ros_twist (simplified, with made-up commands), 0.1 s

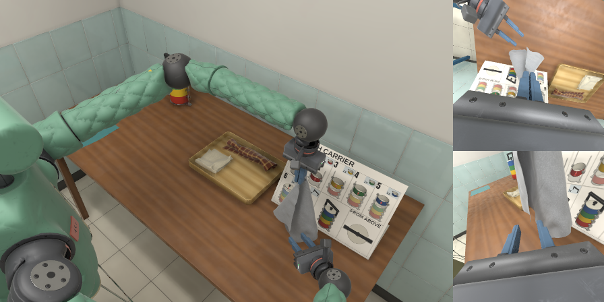R 777 -253 925, 12 95 -29, 99 -12 0, 34. L 799 -184 1138, 0 1 -100, -37 93 0, 2. Base. Camera 275 -745 1931, 33 66 -68, 89 -45 -1

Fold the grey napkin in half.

right_twist: {linear: {x: 0.010, y: 0.060, z: -0.017}, angular: {x: 0.20, y: 0.00, z: 0.04}}
right_gripper: {position: 0.031}
left_twist: {linear: {x: 0.000, y: 0.000, z: 0.000}, angular: {x: 0.00, y: 0.00, z: 0.00}}
left_gripper: {position: 0.004}
cmd_vel: {linear: {x: 0.000, y: 0.000}, angular: {z: 0.00}}
